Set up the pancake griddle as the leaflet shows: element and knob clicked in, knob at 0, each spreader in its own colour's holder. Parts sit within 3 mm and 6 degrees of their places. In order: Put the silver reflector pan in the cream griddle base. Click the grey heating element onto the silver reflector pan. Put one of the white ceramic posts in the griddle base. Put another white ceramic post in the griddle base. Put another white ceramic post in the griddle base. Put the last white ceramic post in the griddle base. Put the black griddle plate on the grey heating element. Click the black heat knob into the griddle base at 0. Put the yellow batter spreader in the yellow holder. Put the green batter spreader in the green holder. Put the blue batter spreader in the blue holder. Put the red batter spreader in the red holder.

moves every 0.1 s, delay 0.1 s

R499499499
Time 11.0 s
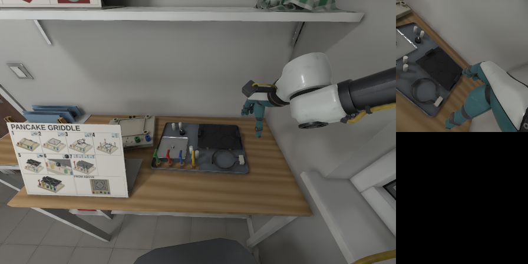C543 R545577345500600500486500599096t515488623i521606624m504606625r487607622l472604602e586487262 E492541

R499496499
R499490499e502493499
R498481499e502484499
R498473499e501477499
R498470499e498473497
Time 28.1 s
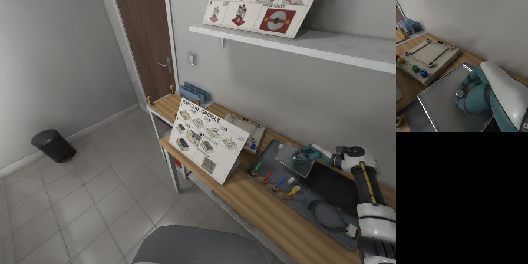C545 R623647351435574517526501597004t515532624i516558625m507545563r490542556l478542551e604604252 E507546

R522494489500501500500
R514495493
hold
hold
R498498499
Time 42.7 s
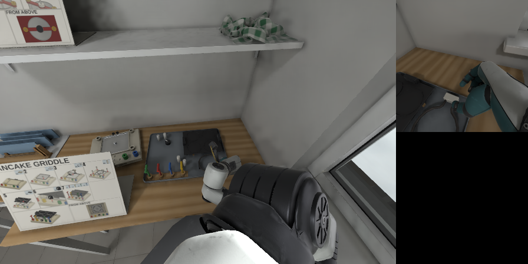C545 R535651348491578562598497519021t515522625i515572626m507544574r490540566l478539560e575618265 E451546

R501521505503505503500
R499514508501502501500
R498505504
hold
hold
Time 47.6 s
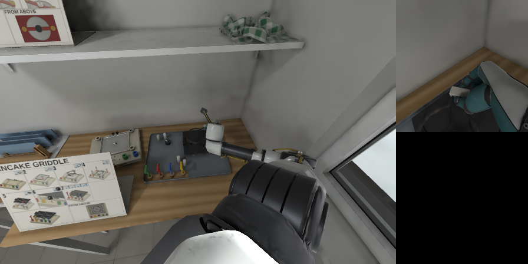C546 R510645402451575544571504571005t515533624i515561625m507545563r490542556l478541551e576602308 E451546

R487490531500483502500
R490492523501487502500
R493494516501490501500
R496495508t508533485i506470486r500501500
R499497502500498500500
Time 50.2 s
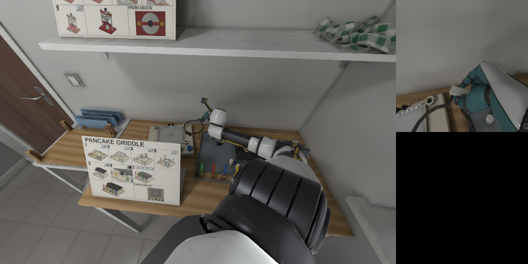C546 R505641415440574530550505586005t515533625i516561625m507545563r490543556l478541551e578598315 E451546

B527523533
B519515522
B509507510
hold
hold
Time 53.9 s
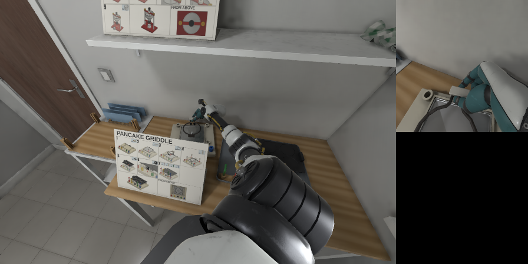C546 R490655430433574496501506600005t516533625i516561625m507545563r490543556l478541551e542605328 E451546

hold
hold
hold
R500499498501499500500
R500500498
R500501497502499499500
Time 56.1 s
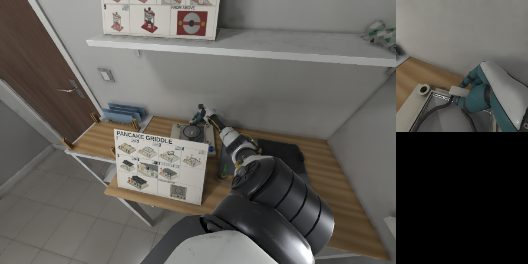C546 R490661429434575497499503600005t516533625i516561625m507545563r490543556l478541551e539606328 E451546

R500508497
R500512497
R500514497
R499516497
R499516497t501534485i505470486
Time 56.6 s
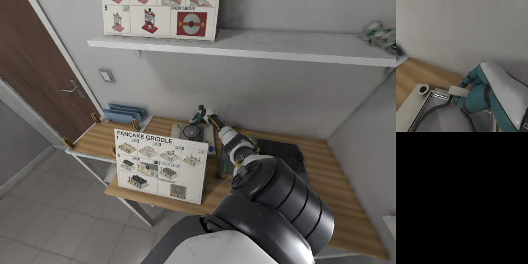C545 R490662431433574498499502600005t518532625i516560625m507545563r490543556l478541551e536605331 E451546

R499514497
R499509497
R499504497
R499500497
R499496497
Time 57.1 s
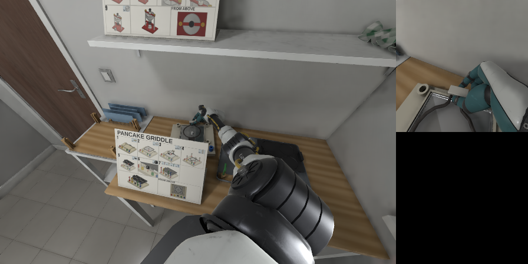C545 R491662431433574498499502600005t518532625i516560625m507545563r490543556l478541551e536605331 E451546

R499494497
R499493497
hold
R500495497
hold
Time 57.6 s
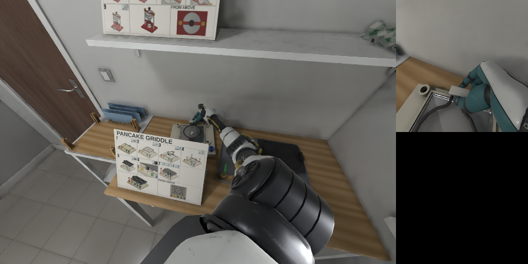C546 R490661429434575497499503600005t516532625i516561625m507545563r490543556l478541551e539606328 E451546

hold
hold
Rt505533485i506469484
R500498498
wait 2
R500497498
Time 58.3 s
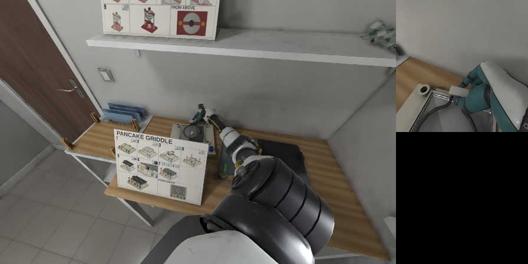C546 R490661429434575497499503600005t516532625i516561625m507545563r490543556l478541551e539606328 E451546

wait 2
Rt502518494i502484494
Rt501500500i500499500
Rt500498500i500502500
Rt500496500i500504500
Rt500492499i500507499m500500502r500499502l500499501
Ri500507500m500497504r500498504l500499504
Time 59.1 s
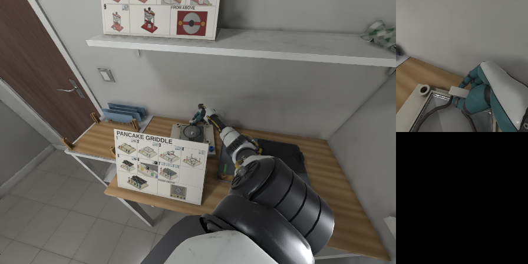C546 R491661429434575497499503600011t516528625i515564625m507545563r490543556l478541551e539606328 E451546

Rt499497500i499503500m500498507r500499503l500499503
Rm500499507r500499506l501499505
Ri500499500m499501506l501499504
Rt500501500r500499505l501499504
Rm500500502r500500502
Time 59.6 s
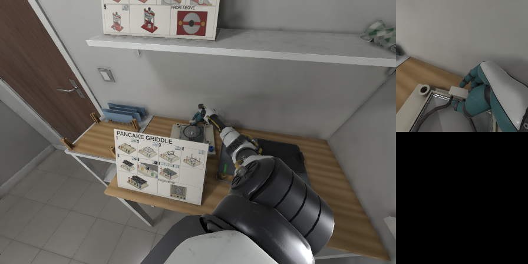C546 R491661429434575497499503600017t515524625i515569625m506543572r490540564l479539558e539606328 E451546

Rm500500502r500500502
hold
hold
R499498498
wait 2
R499497499
hold
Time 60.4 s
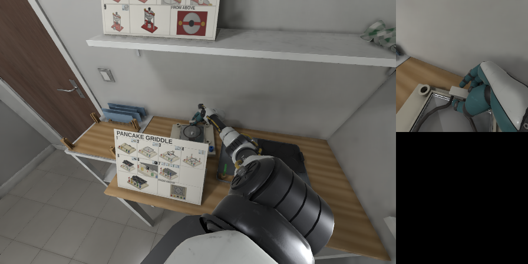C546 R490661429434575497499503600017t515524625i515569625m506543574r490540566l479539559e539606328 E451546

hold
hold
Rt500506500i500495500
hold
Rt500505500i500495500
Rt500505500i500495500
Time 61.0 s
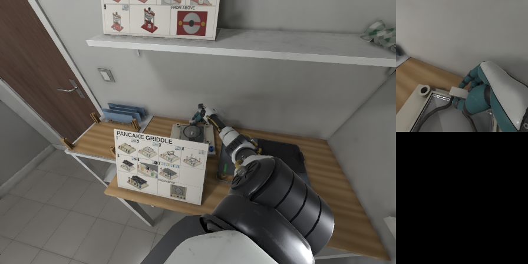C546 R490661429434575497499503600010t515529625i515565625m506543574r490540566l479539559e539606329 E451546

Rt499500500i500495500
Ri500495500
R500498498t501509498i501493498
Rt503524492i504480492m500500498r500500497l500501498
Rt504536484i506469484m500500497l501500497
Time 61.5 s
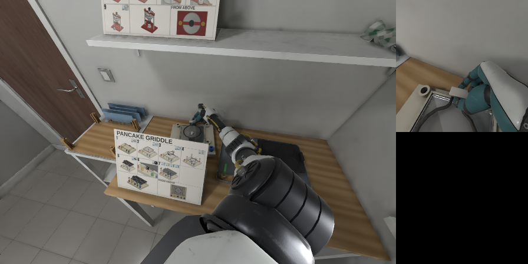C546 R490661429434575497499503600007t515530625i516561626m506543574r490540566l479539559e539606329 E451546

Rt504538481i506466481m500500497r500500497l501500497
Rt504538482i506466481m500500497r500500497l501500498
Rm500500497r500500497l500500498
Rt505537482m500500497r500500497l500500498
Rm500500497r500500497l500500498
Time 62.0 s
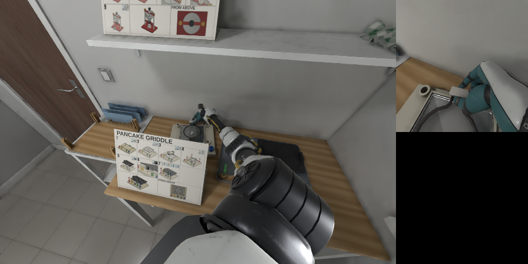C546 R490661429434575497499503600005t515532624i516560625m506543569r490540561l479539555e539606329 E451546

hold
R500498498m500500497r500501497l500501498
R500501498
R500506498m500500497
R500510498m500501498r500501499l500501499
R500513498
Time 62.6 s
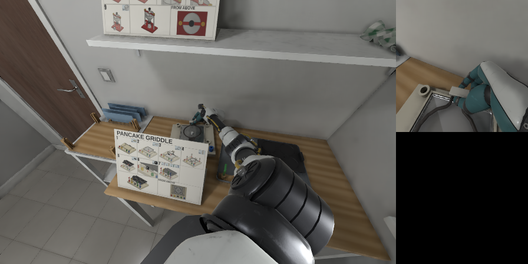C546 R490661430433575497499503600005t516532624i516560625m506544565r490541557l478540552e538605329 E451546

R500516497
R499519497m500501499r499501499l500501499
hold
R499516497
R499510496
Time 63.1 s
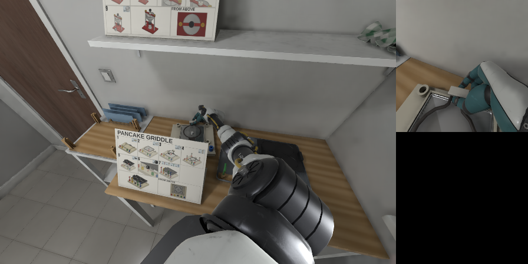C545 R490663432433574498499501600006t518530625i516558624m506545563r490542556l478542551e535604333 E451546

R499504496
R499500497
R499495497
R499493497
R499492497
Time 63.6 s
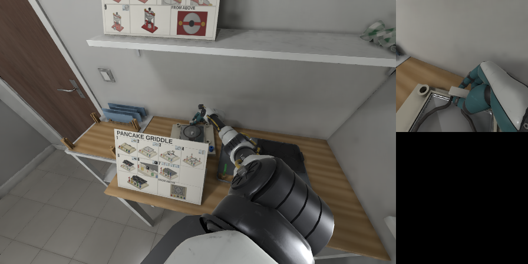C546 R490662430433575497499503600006t516531625i516559625m506545563r490542556l478542551e538605329 E451546

R500492497
R500492497
hold
hold
R500496496
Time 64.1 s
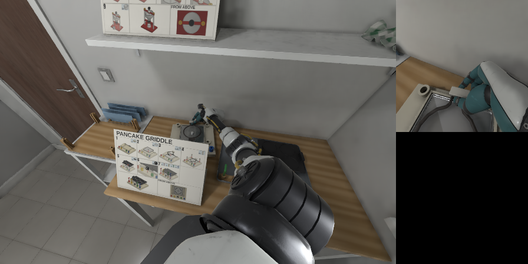C546 R490661429434575497500504600006t515531624i516560625m506545563r490542556l478542551e539606327 E451546

hold
hold
R500496497t506537482r500501500
R500497497
hold
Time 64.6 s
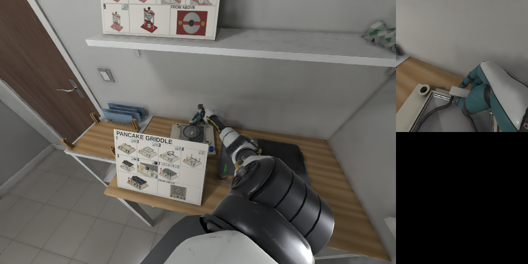C546 R490662429434575497500503600006t515532624i516560625m506545563r490542556l478542551e539606327 E451546

hold
hold
R500497497
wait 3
Rt505531487i505472487
Rt502512496i502489496
Rt500499500i500501500
Rt500497500i499503500
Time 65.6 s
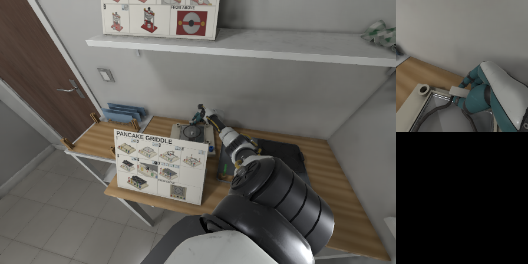C546 R490662429434575497499503600007t516531624i516561625m506545563r490543556l478542550e538606328 E451546

Rt500495500i500504500
Rt500490500i500510500m500500503r500499502l500499501
Rt500492500m500498507r500498506l501498505
Ri499505500m500500506r500499504l501498504
R501497498t500499500m500500506r500497504l501499506
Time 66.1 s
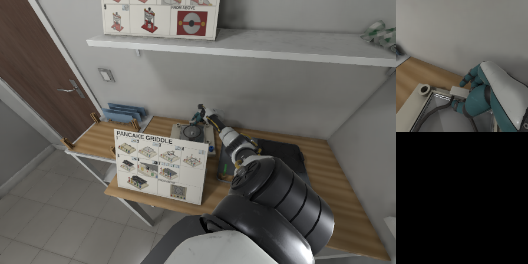C546 R490661429434575497499503600021t516522624i515572625m506544568r490541560l478540554e538606328 E451546

R507489499t500501500m500499505r500498504
R516480499l500499504
R524475495500499500500m500500502l500500502
R528475488501497500500r500501502l500500501
R535478479500494499500m500500501
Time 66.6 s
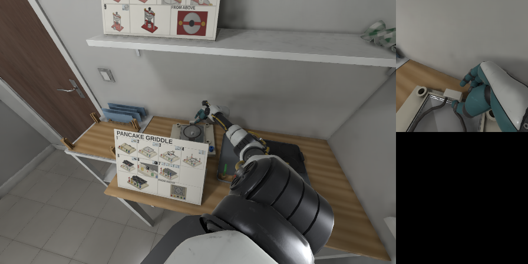C546 R497655429434575497499503600020t516522624i515572625m507543573r490539564l478539559e546604328 E451546

R540482474499491498500
R543487475497489496500
R544490479496488495500
R545492483496488495500
R549493485497489495500
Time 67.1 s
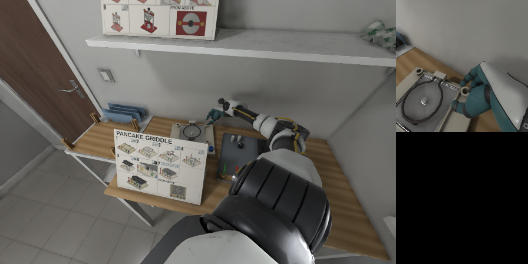C546 R517649418440578484483507598020t516522624i515572625m507543574r490540566l478539559e570586327 E451546

R552494485498488496500
R554495484500488497500
R554496483503488499500
R554497482506489499500t499500500
R552499480507489499500
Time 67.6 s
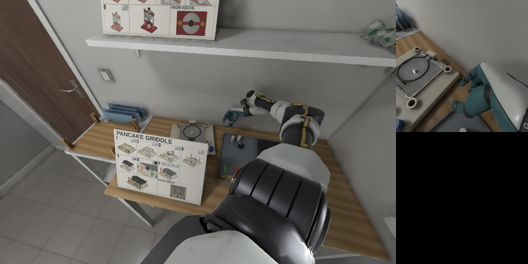C546 R545647411448581473464508593020t516522624i515572625m507543574r490540566l478539559e575572329 E451546

R546501478507490499500
R527509479505493499500
R508516482503496499500
R498513488
hold
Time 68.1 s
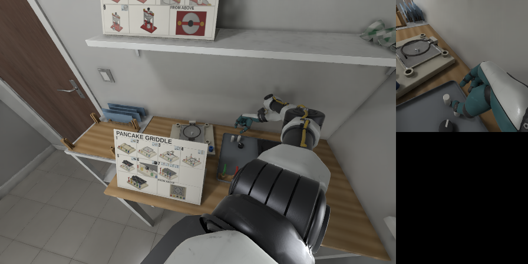C546 R560653403453584475453500588020t515522624i515572625m507543574r490540566l478539559e575574328 E451546

R497498497
hold
hold
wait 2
R497497496
R496496496
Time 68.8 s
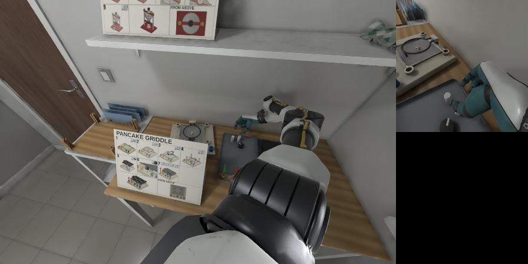C546 R560654403453584475453500588020t515522624i515572625m507543574r490540566l478539559e576575328 E451546

hold
R498497497
hold
hold
R494503495
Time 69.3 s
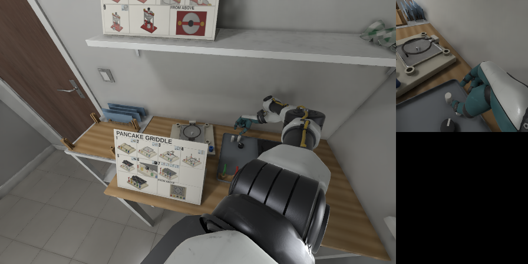C546 R560654402453585475453500588020t515522624i515572625m507543574r490540566l478539559e576574327 E451546

R490510493
R487515491501499499500
R487516491
R489515492
R490512493
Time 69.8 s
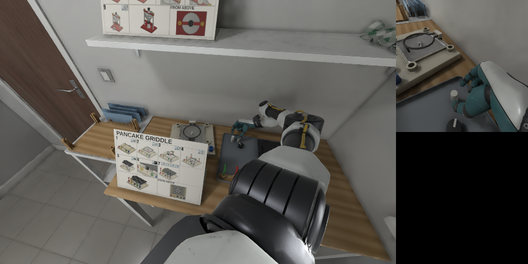C546 R556661400454585475452500588020t515522624i515572625m507543574r490540566l478539559e576577326 E451546

R492508495
R494505496
R496501497
hold
hold
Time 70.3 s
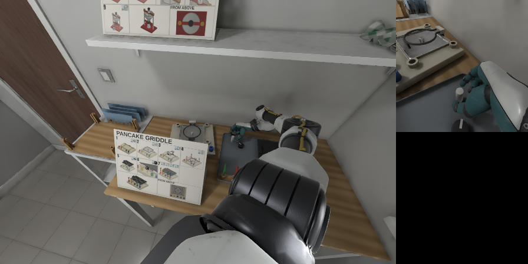C546 R553665399454585475452500588020t515522624i515572625m507543574r490540566l478539559e576581325 E451546

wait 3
R499498498
hold
hold
R498497498
hold
hold
Rt500505500i500495500
hold
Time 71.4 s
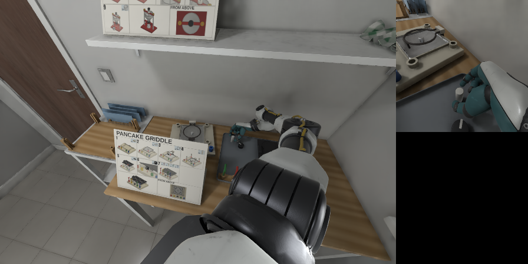C546 R553665399454585475452500588020t515522624i515572625m507543574r490540566l478539559e576581325 E451546

Rt500505500i500495500
Rt500504500i500495500
Rt500504500i500495500
Rt500504500i500495500
Rt500504500i501495500
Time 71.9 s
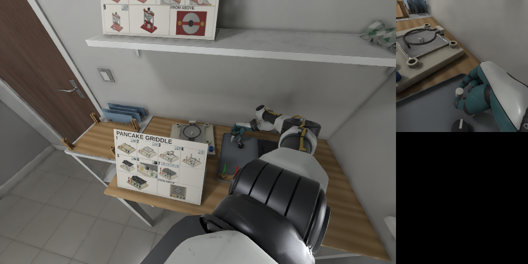C546 R553665399454585475452500588008t515530624i515564626m507543574r490540566l478539559e576581325 E451546

Rt500504500i501495500
Rt500501499i500498499
Rt501506498i501494498m500500499r500500499l501500499
Rt501511496i501490496m500500497r500500497l501500497
Rt501513496i502488496
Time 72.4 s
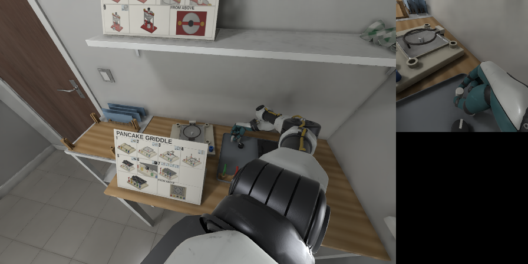C546 R553665399454585475452500588005t515532624i516561625m507543574r490540565l479539559e576581325 E451546

Rm500500497r500500497l501500497
Rm500500497r500500497
R499495498m500500497l500500498
R499491498m500500497r500500497l500500498
R499486498
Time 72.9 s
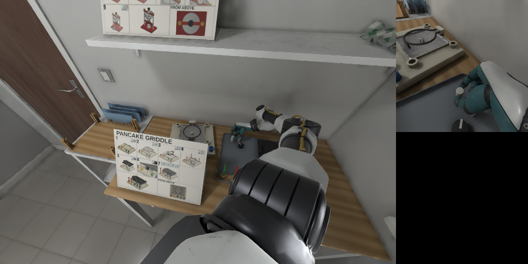C546 R553665399454585475452500588004t515533624i516560625m507543569r490540561l479540555e576581325 E451546

R499482498m500500497r500501497l500501498
R493477498500499500500
R483472498499496500500m500500497l500501498
R466470498499491500500
R451471498499488500500m500501498r500501499l500501499
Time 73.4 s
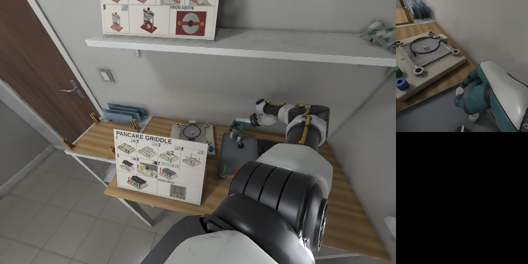C546 R549655399455585473449500586004t515533624i516560625m507544565r490541557l478541552e578570327 E451546

R440475496500486500500
R436479495500487500500
R434483493500489501500t502512497m500501499r499502499
R434485493501491501500
R434487492501492501500
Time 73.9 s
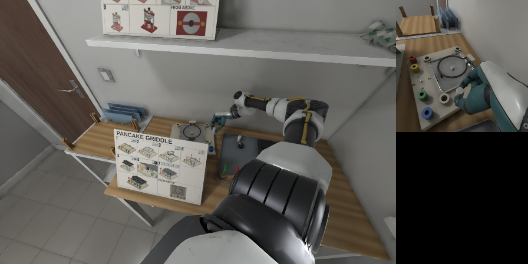C546 R519645397461584463431501573005t515533624i516560625m507545563r490542556l478542551e576568330 E451546

R434489492501494500500
R434491491501497500500
R433493491501499500500
R435497491
R440501492501501500500
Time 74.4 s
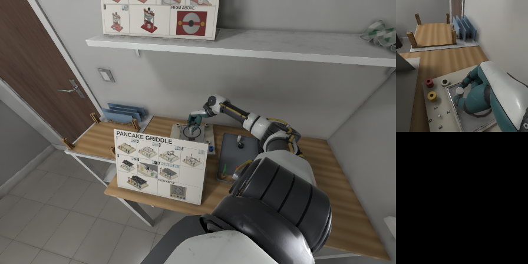C546 R486641393464585461426500567005t516533624i516560625m507545563r490543556l478542551e566589328 E451546

R449507492501502499500
R458514493
R472520495
R488523497501501500500
R498518499
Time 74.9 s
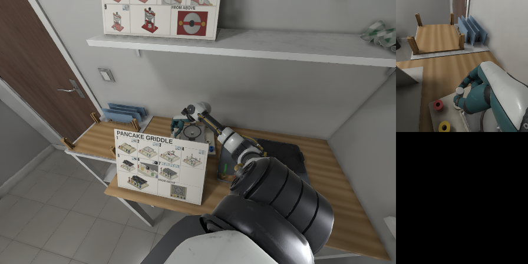C546 R465648390464585461427500568005t516533624i516560625m507545563r490543556l478542551e545608325 E451546

R502509499
hold
hold
hold
hold
hold
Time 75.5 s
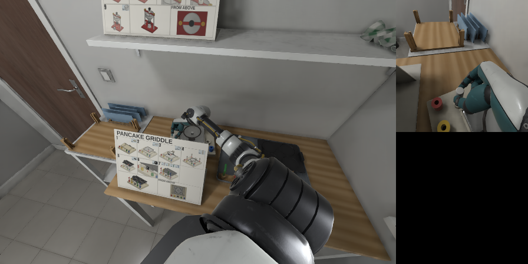C546 R465652390464585462428499569005t516533624i516560625m507545563r490543556l478542551e543610323 E451546

hold
R501499500
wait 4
R500500498
R500502498
R500503498
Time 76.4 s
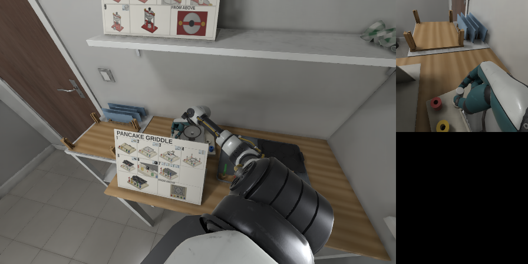C546 R465652390464585462428499569005t516533624i516560625m507545563r490543556l478542551e543610323 E451546

R500502498
R500502499
R500503499
R500503499
R500504499
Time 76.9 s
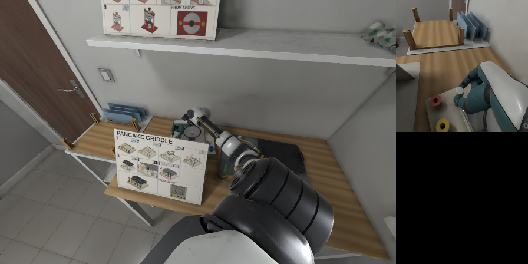C546 R465655390464585462428500569005t516533624i516560625m507545563r490543556l478542551e542611323 E451546

R500504499
R500503498
R500503498
R500504498
R500504499
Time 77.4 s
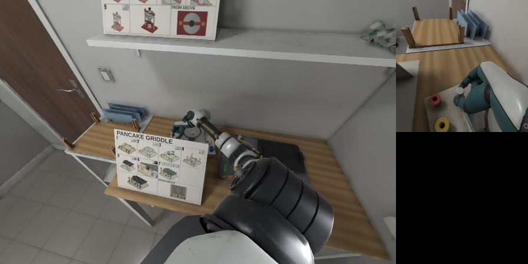C546 R466658390464585462428499569005t516533624i516560625m507545563r490543556l478542551e541612322 E451546

R500502499
hold
hold
R500499499t500509497i501491497
Rt500503499i500497499
Rt500499500i500501500
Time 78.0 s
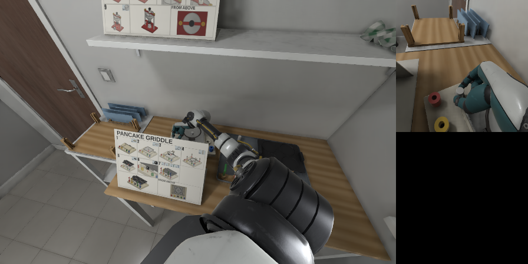C546 R466659390463585462428499569005t516533624i516560625m507545563r490543556l478542551e540612322 E451546

Rt500497500i500503500
Rt500495500i500505500
Rt500490500i500510500m500499505r500498504l501498502
Rt500493500i500508500m500499504r500499503l501497503
R499498498t499496500m499498507r500498507l501498505
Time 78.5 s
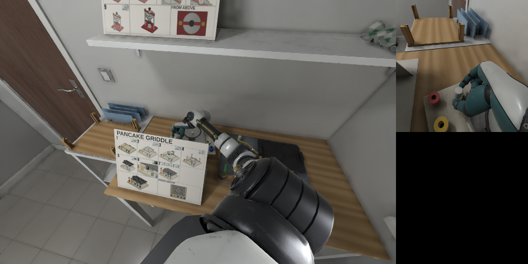C546 R466659390464585462428500569017t516524624i516569625m507545565r490542558l478540552e540612322 E451546

Rm499499507r500500504
Ri499500500r500500504l500500503
R501497499m500500502r500500502
R503490502m500500502r500500502l500500502
R507481506r500500502
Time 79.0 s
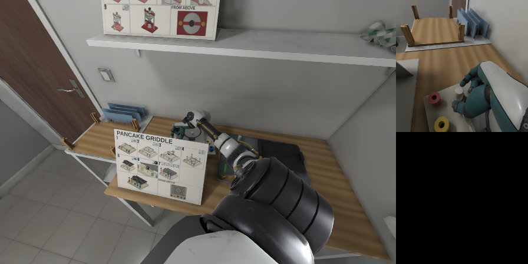C546 R466659390464585462428499569020t515522624i515572625m506543573r490541564l478539557e540612322 E451546

R511474509499501502500l501500502
R515473510497502504500m500501501r500499501
R519477508494505508500
R521483505492508511500
R520487502491509511500
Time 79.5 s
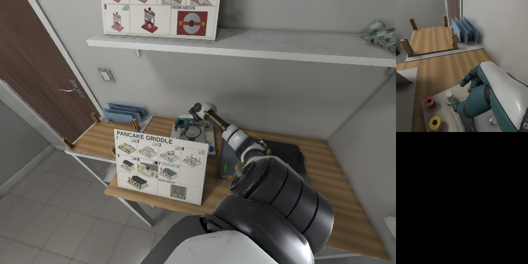C546 R472648395455580460431498572020t515522624i515572625m506543574r490540566l479539560e548605326 E451546

R517490501491509510500
R513493500493507508500
R509495500494505506500
R504496500497503504500
hold
